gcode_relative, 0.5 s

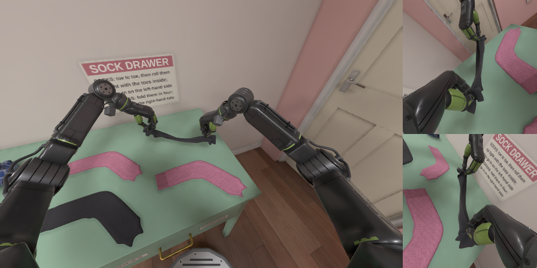R 540 -30 337, 0 1 -100, 59 81 0, 0, tips 16 51 119, 18 57 126, 3 52 124, -12 49 122, -28 51 109. L 577 234 343, 1 0 -100, -39 92 0, 0, tips 16 -48 121, 16 -61 126, 4 -54 125, -12 -50 122, -28 -52 109. Base. Head 0 42. Camera 111 -2 737, 74 0 -67, 0 -100 0

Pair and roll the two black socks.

T1 G91 G1 X-1.4 Y0.7 Z0.9 A0.1 B0.0 C0.0 S0.0
T2 G91 G1 X-1.4 Y0.7 Z0.7 A0.0 B0.0 C0.0 S0.0
M100 (base) -52.8 69.2 0.0
